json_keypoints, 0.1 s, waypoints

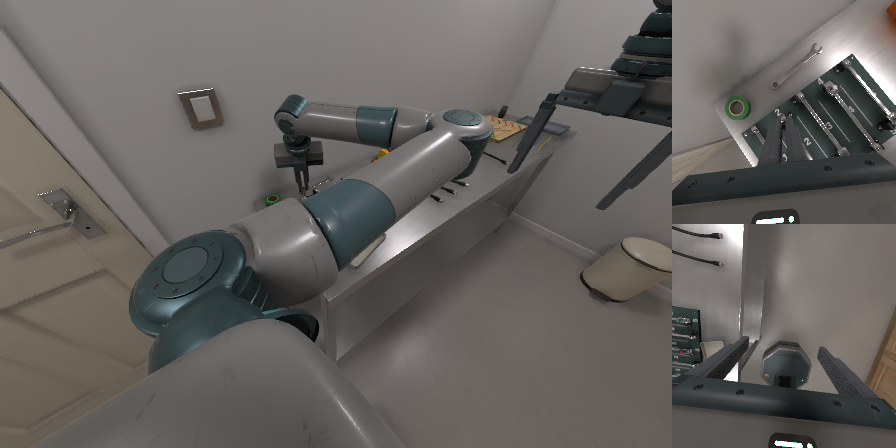R 628 112 294, 0 0 -100, 0 -100 0, 128. L 388 637 101, 16 30 -94, 88 -47 0, 8. Camera 105 69 517, 43 59 -69, 81 -59 0
{"right": {"points": [627.8, 111.9, 414.2, 627.7, 185.7, 294.0, 627.4, 37.7, 294.3]}, "left": {"points": [369.3, 600.8, 213.7, 400.6, 629.9, 100.6, 375.6, 643.2, 100.7]}}

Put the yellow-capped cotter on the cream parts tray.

{"right": {"points": [628.6, 111.5, 413.8, 628.6, 185.4, 293.8, 628.3, 37.4, 293.9]}, "left": {"points": [375.0, 580.6, 232.9, 397.0, 599.3, 116.0, 378.9, 608.3, 115.8]}}
